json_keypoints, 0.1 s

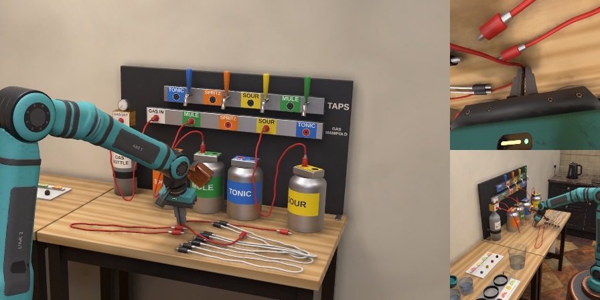R 607 -380 799, 33 -10 -94, 29 96 1, 4. Camera -1212 -557 1493, 97 2 -24, 3 -100 3
{"arm": {"points": [567.4, -368.1, 911.3, 603.2, -391.2, 798.5, 610.3, -367.8, 798.6]}}

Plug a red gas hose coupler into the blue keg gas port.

{"arm": {"points": [567.4, -368.3, 911.2, 603.8, -389.3, 798.4, 609.7, -370.1, 798.5]}}
